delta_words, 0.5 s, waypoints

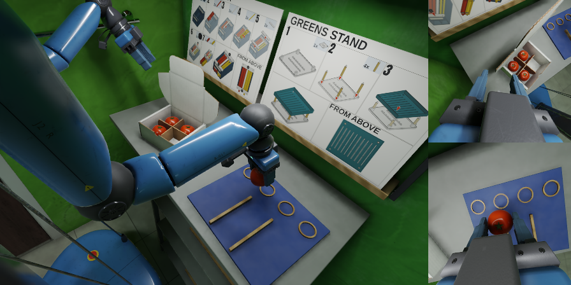R 172 522 441, 27 95 16, 52 -1 -85, 55. L -210 395 833, 60 80 -3, -6 0 -100, 50. Base. Camera 631, 5 68 73, 100 -7 0

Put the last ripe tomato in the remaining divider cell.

R left 144 up 17 away 135 tipaway 1 ccw 12 close 2 L right 0 tipaway 0 B500500500
